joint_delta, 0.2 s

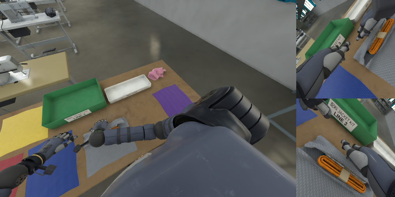R joints 16 -1 -59 91 -21 -85 65, 435 68 28, 0 0 -100, 99 -12 0, 0, tips 65 96 79, 23 80 105, 5 84 111, -13 78 106, -31 69 91. L joints 36 68 -69 111 53 -28 10, 458 245 87, 7 -5 -100, -76 64 -9, 0, tips 64 -96 80, 23 -80 104, 5 -84 111, -13 -78 106, -32 -68 91. Torso joints 800. Base. Head -40 56. Camera 105 -45 700, 43 -36 -83, -64 -77 0

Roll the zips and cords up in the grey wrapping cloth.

R492501496510494493502500t499500500i500500500m500500500r500501501l500500501 Lt499499500i500500500m500500500r500500500l500500500
